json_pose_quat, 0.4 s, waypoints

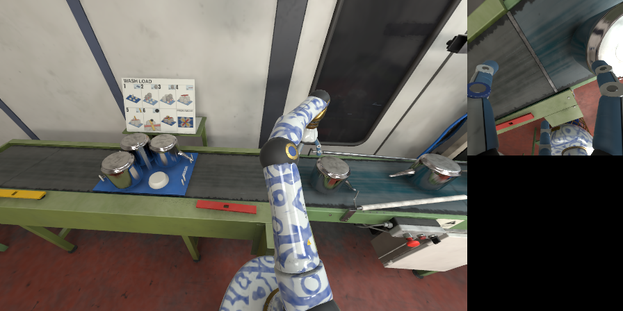R 618 -113 188, 0 0 -100, -86 -50 0, 142, tips 0 -87 144, 75 43 145, -75 43 144. Base. Camera 23 155 705, 73 4 -68, 6 -100 0
{"arm": {"position": [0.618, -0.113, 0.188], "rotation": [0.002, -0.867, 0.498, -0.001], "gripper": 0.142, "thumb": [0.000, -0.087, 0.144], "index": [0.075, 0.043, 0.145], "middle": [-0.075, 0.043, 0.144]}, "base": [0.000, 0.000, 0.000]}

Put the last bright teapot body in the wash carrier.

{"arm": {"position": [0.618, -0.112, 0.188], "thumb": [0.000, -0.086, 0.144], "index": [0.075, 0.044, 0.144]}, "base": [-0.003, -0.077, 0.000]}
